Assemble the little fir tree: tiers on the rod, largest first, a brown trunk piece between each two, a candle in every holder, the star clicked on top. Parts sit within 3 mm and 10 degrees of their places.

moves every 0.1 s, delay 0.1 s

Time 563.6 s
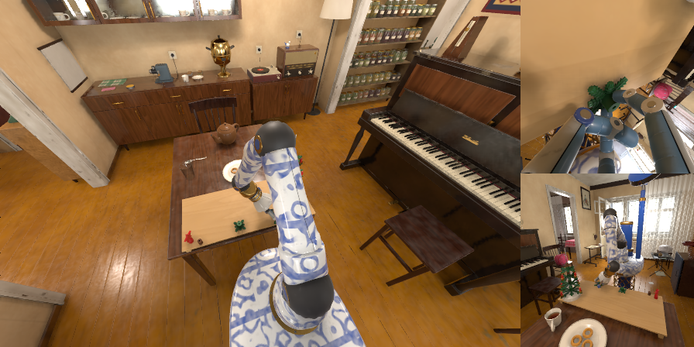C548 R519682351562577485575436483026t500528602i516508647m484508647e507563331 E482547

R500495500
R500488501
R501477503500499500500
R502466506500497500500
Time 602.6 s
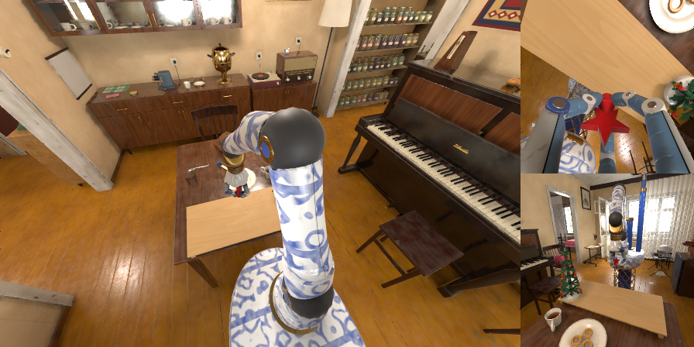C548 R479650360499600499593501537014t500484645i512507644m487508644e511541301 E482547

R540474529500513499500
R541474528500513499500
R540475528500513499500
R540475529500512499500
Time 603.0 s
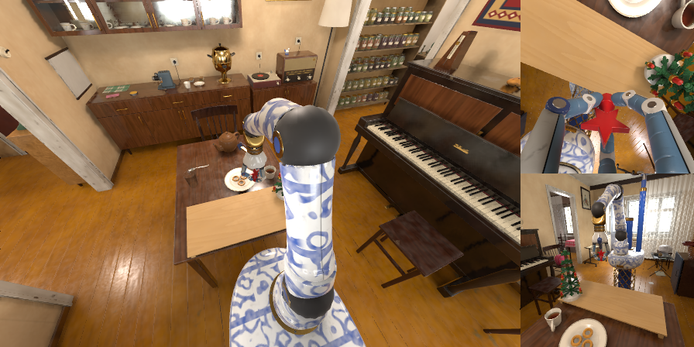C548 R496639372500600499598501518014t500485645i512507644m487508644e516541302 E482547

R540475529500512500500
R540475529500511500500
R540476529500510499500
R541477529500510499500e513510520
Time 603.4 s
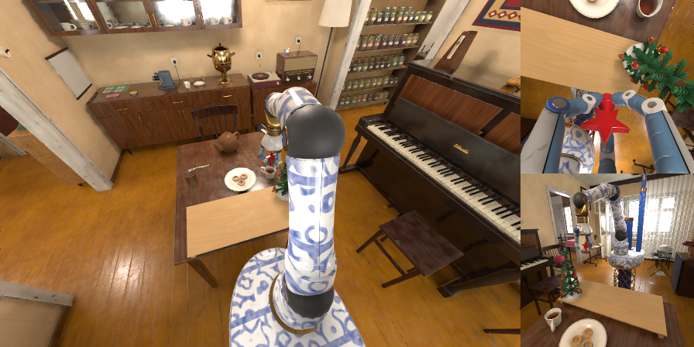C548 R514628385499600499600501500014t500485645i512507644m487508644e519543307 E482547

R540479529501509500500e515512521
R537484525501507500500
R530490521500505499500
R521496516
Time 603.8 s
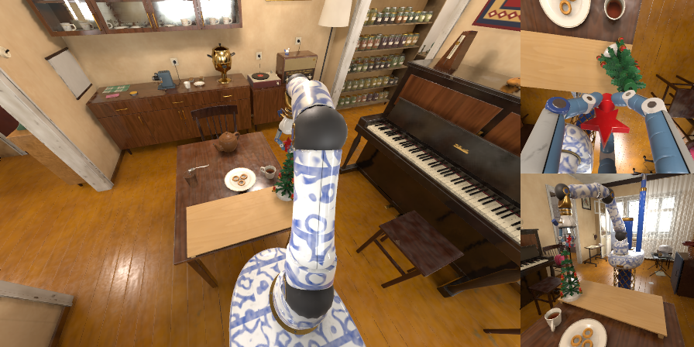C548 R531619396499600499599501487014t500485645i512507644m487508644e525548316 E482547

R513500510i474479477m527481476
R506500504
hold
R500500500501500500500
